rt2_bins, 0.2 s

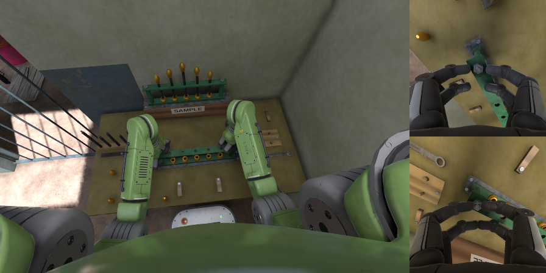R 405 -160 119, -1 0 -100, -51 86 0, 11, tips 19 -14 129, 18 13 130, -18 6 127, -18 -7 127. L 384 151 123, 0 0 -100, 89 -45 0, 24, tips 19 20 131, 18 -20 130, -18 -20 130, -18 20 130. Base. Camera 93 -5 881, 43 -5 -90, -11 -99 0

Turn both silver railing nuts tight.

0 129 122 128 128 128 40 255 128 128 128 128 128 128 128 128 128 128 128 128 128 128 128 128 128 128 206 128 128 128 128 128 128 128 128 128 128 128 128 128 128 128
